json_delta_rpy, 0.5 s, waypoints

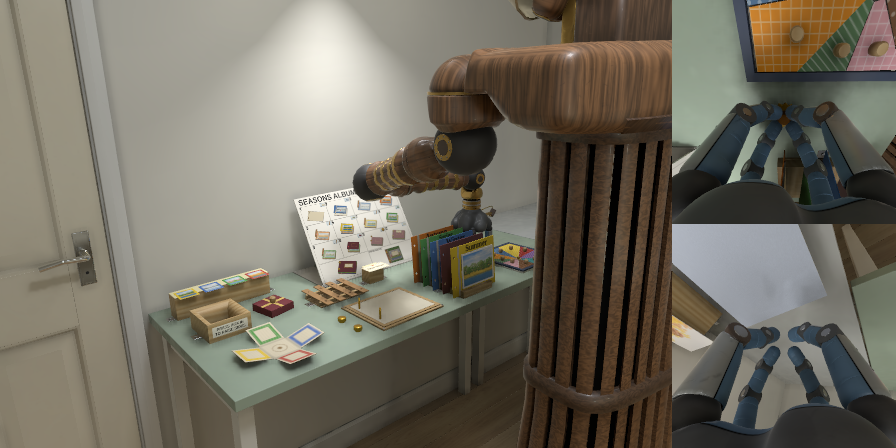R 361 -725 149, 21 -37 -91, 93 35 8, 24, tips 0 -22 179, 22 0 179, 0 22 179, -22 0 179. L 540 -211 22, 0 0 -100, -62 -79 0, 15, tips 0 17 179, 17 0 179, 0 -17 180, -18 0 180. Camera -760 1005 646, 85 -46 -27, -49 -87 -5

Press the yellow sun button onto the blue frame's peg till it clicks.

{"right": {"position": {"x": 1.0, "y": 0.3, "z": 0.3}, "rotation": {"roll": 0.0, "pitch": 0.0, "yaw": 0.1}, "index": {"index_x": 0.4, "index_y": 0.1, "index_z": 0.2}, "middle": {"middle_x": 0.0, "middle_y": 0.3, "middle_z": 0.2}, "ring": {"ring_x": 0.3, "ring_y": 0.1, "ring_z": 0.2}}, "left": {"position": {"x": -1.1, "y": -2.4, "z": 11.6}, "rotation": {"roll": -0.1, "pitch": -0.1, "yaw": 0.5}, "grip": 0.00, "thumb": {"thumb_x": 0.0, "thumb_y": -23.0, "thumb_z": -14.0}, "index": {"index_x": -30.8, "index_y": 0.0, "index_z": -21.8}, "middle": {"middle_x": 0.0, "middle_y": 33.0, "middle_z": -23.0}, "ring": {"ring_x": 32.0, "ring_y": 0.0, "ring_z": -22.0}}}
